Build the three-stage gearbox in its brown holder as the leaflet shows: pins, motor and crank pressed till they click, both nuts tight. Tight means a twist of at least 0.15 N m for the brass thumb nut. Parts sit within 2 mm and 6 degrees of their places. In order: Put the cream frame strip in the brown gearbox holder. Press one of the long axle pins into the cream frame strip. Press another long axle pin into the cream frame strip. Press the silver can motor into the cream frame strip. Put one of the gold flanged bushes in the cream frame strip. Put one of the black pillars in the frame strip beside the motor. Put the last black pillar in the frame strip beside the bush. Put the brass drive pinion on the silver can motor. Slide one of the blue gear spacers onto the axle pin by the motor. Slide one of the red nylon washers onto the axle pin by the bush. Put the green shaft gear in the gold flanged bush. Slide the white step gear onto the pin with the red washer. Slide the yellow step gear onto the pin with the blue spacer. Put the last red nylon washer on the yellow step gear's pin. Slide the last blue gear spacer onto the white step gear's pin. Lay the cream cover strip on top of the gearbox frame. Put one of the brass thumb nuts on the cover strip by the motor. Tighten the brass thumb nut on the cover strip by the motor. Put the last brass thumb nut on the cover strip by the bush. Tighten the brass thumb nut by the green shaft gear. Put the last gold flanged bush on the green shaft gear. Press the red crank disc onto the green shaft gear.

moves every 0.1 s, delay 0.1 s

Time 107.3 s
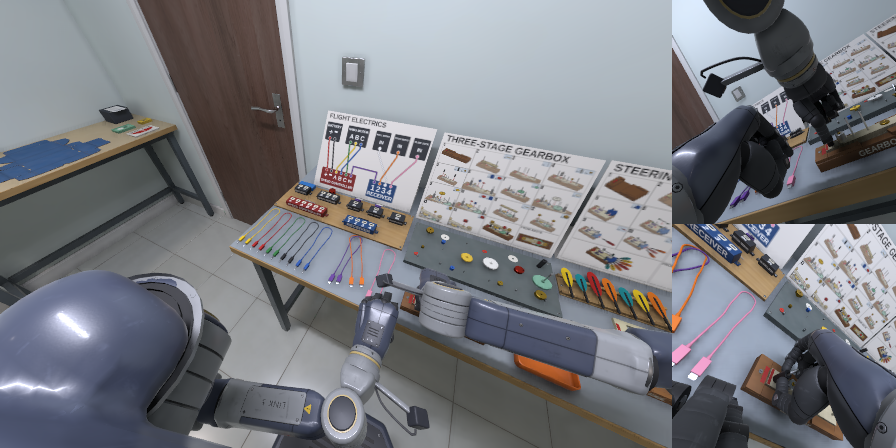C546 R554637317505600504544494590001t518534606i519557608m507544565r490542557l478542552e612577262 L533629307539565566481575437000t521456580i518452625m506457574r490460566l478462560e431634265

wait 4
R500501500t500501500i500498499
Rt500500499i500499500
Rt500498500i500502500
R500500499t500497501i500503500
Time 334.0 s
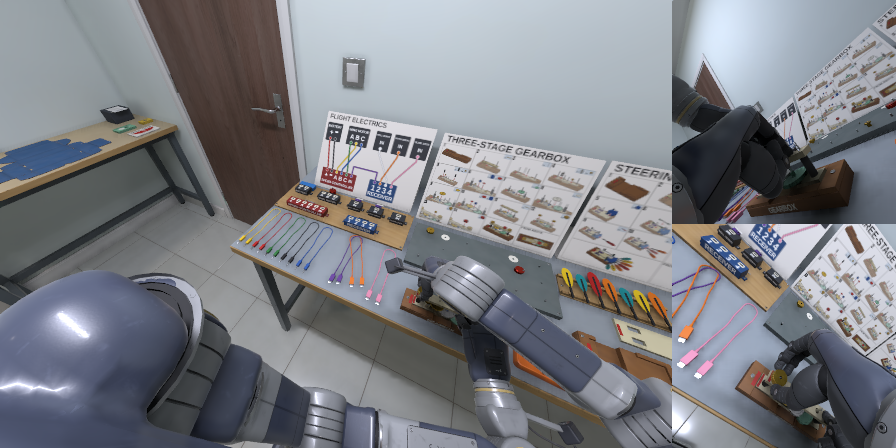C546 R553626317500600500524500597020t515528625i524563625m506563625r490543556l478542551e610601250 L577629303510554584495584447000t521456580i517452624m506457574r490460566l478462560e492631257

R499500500499452500500t499497499i500504500m500505500e520491469
R499500500500450500500i500503500m500503500
R500500500500450500500i500502500m500502500r500499502l500500502
R500500500500450501500t501499500i500502500m500501500r500498506l500499504
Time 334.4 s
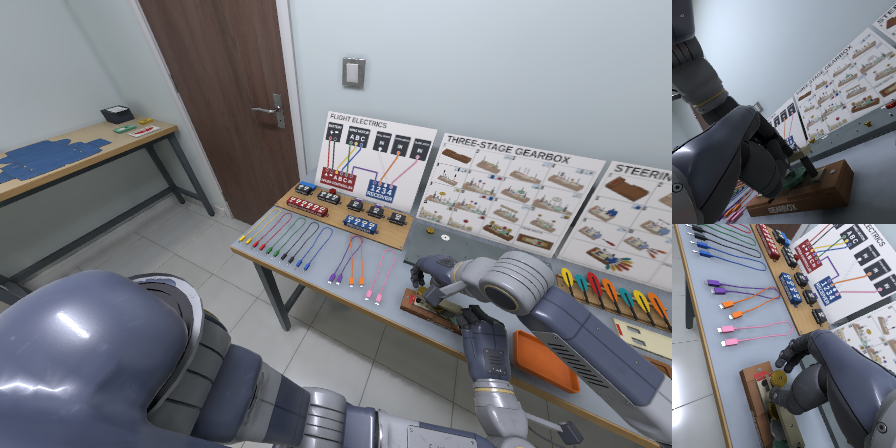C546 R553626317501600499456501590028t514524624i524567625m506568625r490543556l478542551e617597240 L577629303510554584495584447000t521456580i517452624m506457574r490460566l478462560e492631257

R499500500500451501500r500498504l501498506
R499500500500450501500m500501500r500499507l501499504
R498500500499449501500r500499505
R498499500500448500500l500500502
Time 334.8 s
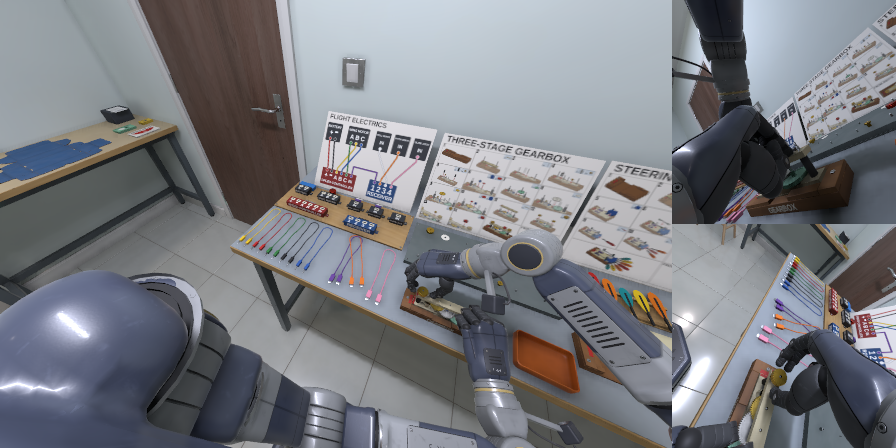C546 R553627317501600500407501536030t515524624i524569625m506569625r490541563l478540557e614594249 L577629303510554584495584447000t521456580i517452624m506457574r490460566l478462560e492631257

R498499500500449500500r500500502e484482540
R499500500500453500500r500500501
R499500500500460500500l500500501
R499500499500469500500
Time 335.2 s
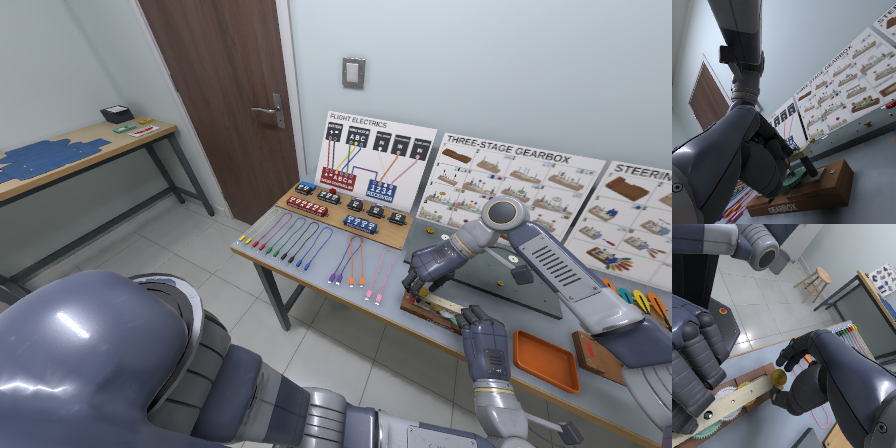C546 R553626317500600500406500465030t515524624i524569625m506569625r490540566l478540558e607587264 L577629303510554584495584447000t521456580i517452624m506457574r490460566l478462560e492631257

R500499499500477500500
R500500499500487500500l501499501
R499500500
hold
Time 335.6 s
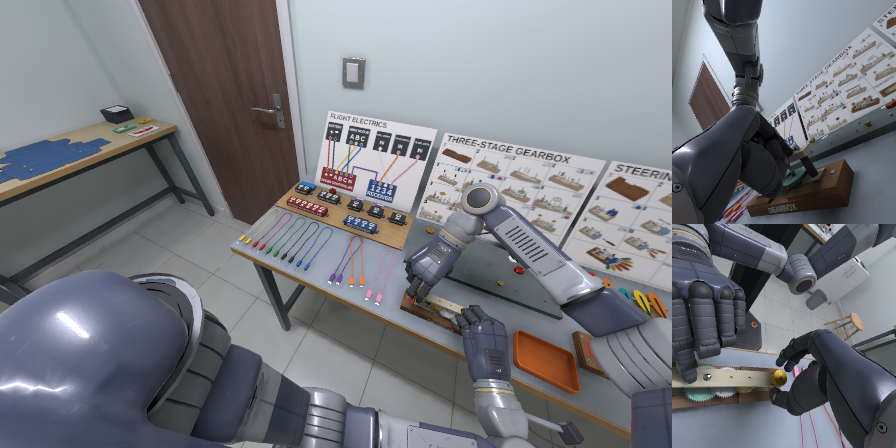C546 R553626316499600500420500440030t515524624i524569625m506569625r490540566l478540559e603586268 L577629303510554584495584447000t521456580i517452624m506457574r490460566l478462560e492631256

hold
Rt500504500i500496500m500496500
hold
Ri500496500
Rt500503500i500496500m500496500
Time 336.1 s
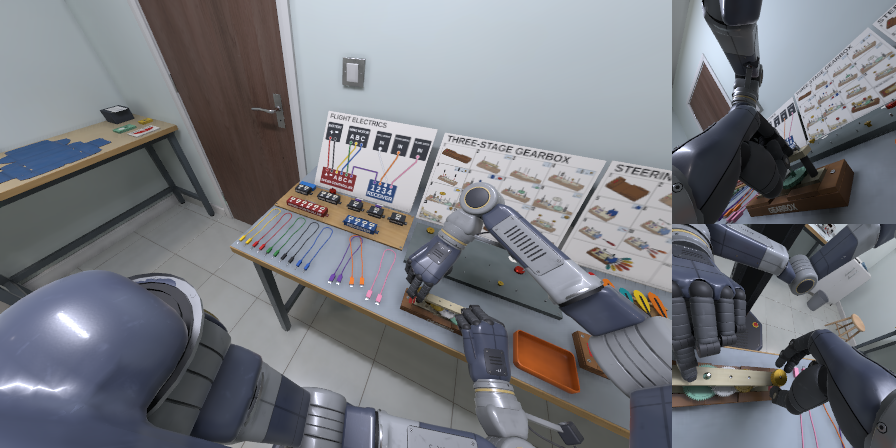C546 R553626317500600500420500440024t515527624i524565625m506566625r490540566l479539560e603586268 L577629303510554584495584447000t521456580i517452624m506457574r490460566l478462560e492631257

Rt500503500i500496500m500496500
Rt500503500i500496500m500496500
Rt500499500i500501500m500498500
Rt500504499i499499499
Rt501508498i499496499m500498499r500500498l500500498
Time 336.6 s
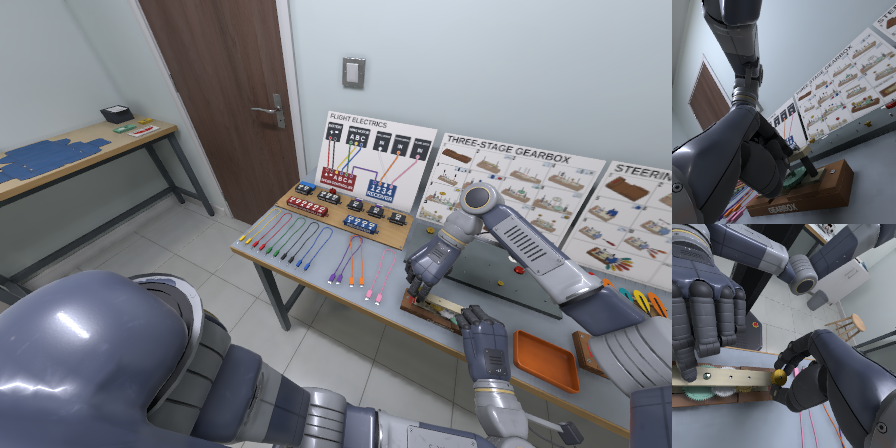C546 R553626317500600500420500440020t515528624i524563625m506563625r490540566l479539559e603586268 L577629303510554584495584447000t521456580i517452624m506457574r490460566l478462560e492631257

Rt501510498i499495499m500497499r500500497
Rm500496498l501500497
Rt501510498i499495499m500495498r500500497
Rr500500497l501501497
Ri499494498
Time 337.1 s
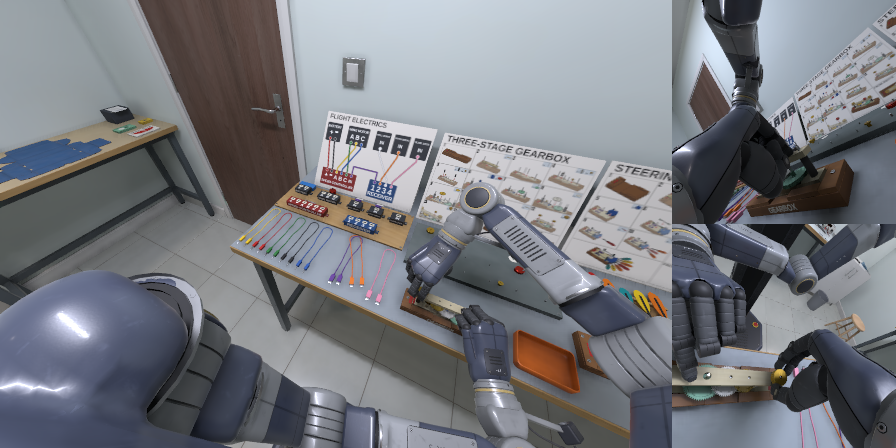C546 R553626317500600500420500440018t515530624i524563626m507562625r490540562l479539556e603586268 L577629303510554584495584447000t521456580i517452624m506457574r490460566l478462560e492631257

Rr500500497l500500498
R499500500500503500500t501511497r500500497l500500498
R499500500500510500500l500500498e506500494
R499500500500518500500r500501498l500501498
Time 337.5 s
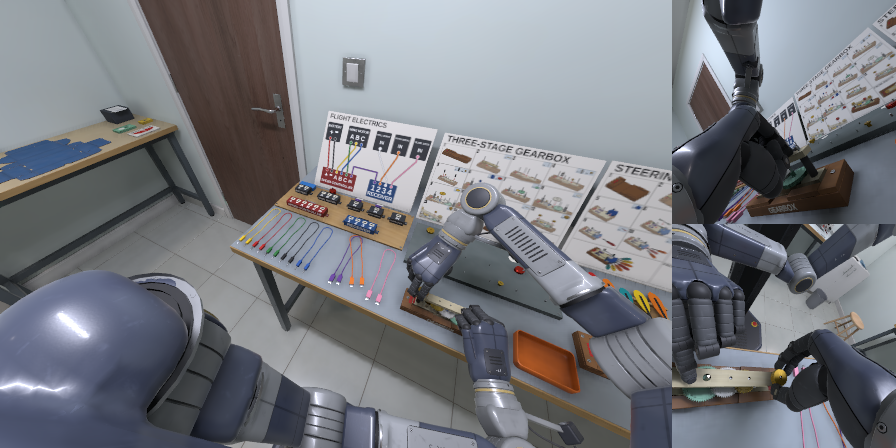C546 R553626317500600500416500445018t515530624i524562625m507562625r490540559l479540553e605586267 L577629303510554584495584447000t521456580i517452624m506457574r490460566l478462560e492631256

R499500500500528499500
R499500500500536500500e518512472
R500500500500544500500m499495498r499501499l500501499
R500500500500549500500
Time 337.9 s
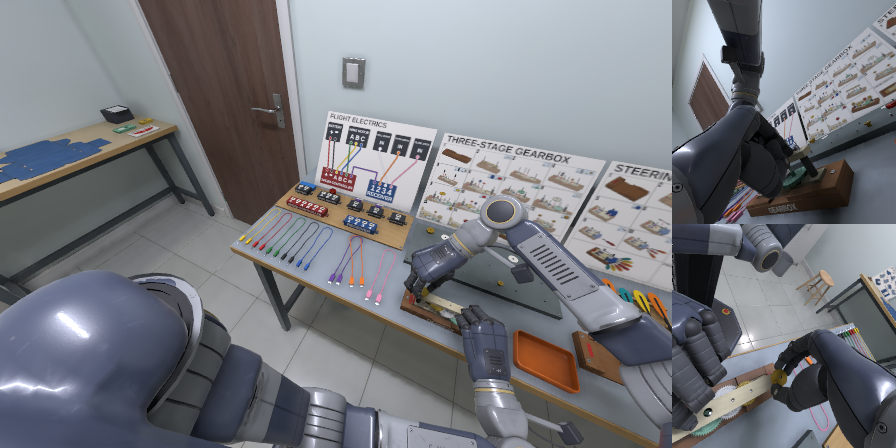C546 R553626317501600500400501494017t515530624i524562625m507562625r490541557l479541552e612590256 L577629303510554584495584447000t521456580i517452624m506457574r490460566l478462560e492631257

R500500501500551500500e516512462
R499500501500551500500r500501499
R499500500500550500500
R499500500501550500500e498517482
